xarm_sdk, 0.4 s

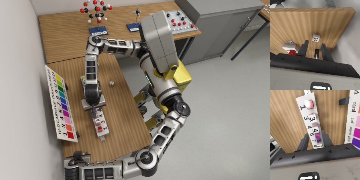R 427 17 114, 0 0 -100, 100 -1 0, 44. L 557 207 51, -11 -44 -89, 97 -24 0, 44. Base. Camera 461 401 950, -30 -45 -84, -92 38 13
right.set_servo_cartesian([426.7, 16.6, 114.3, 179.9, 0.0, 89.5])
right.set_gripper_position(338)
left.set_servo_cartesian([557.1, 207.1, 51.4, 179.8, 27.1, 76.2])
left.set_gripper_position(337)
base.move(0.0, 0.0, 0.0)

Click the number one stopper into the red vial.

right.set_servo_cartesian([377.6, -47.5, 116.2, 180.0, 3.6, 79.1])
right.set_gripper_position(337)
left.set_servo_cartesian([557.1, 207.0, 51.2, 179.8, 27.0, 76.2])
